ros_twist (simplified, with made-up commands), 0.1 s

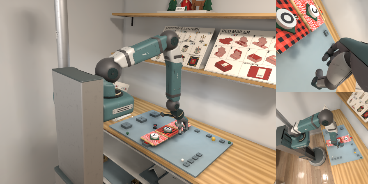R 536 -138 965, -3 -27 -96, 100 8 -5, 15, tips 17 26 106, 17 67 107, 6 43 74. Base. Camera -484 -718 1582, 68 66 -30, 71 -70 5

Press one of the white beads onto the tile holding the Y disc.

twist: {linear: {x: -0.198, y: -0.161, z: -0.007}, angular: {x: -0.30, y: 0.04, z: 0.02}}
gripper: {position: 0.013}
thumb: {thumb_x: -0.010, thumb_y: -0.003, thumb_z: -0.015}
index: {index_x: 0.000, index_y: -0.033, index_z: -0.010}
middle: {middle_x: 0.000, middle_y: 0.000, middle_z: -0.011}
cmd_vel: {linear: {x: 0.000, y: 0.000}, angular: {z: 0.00}}
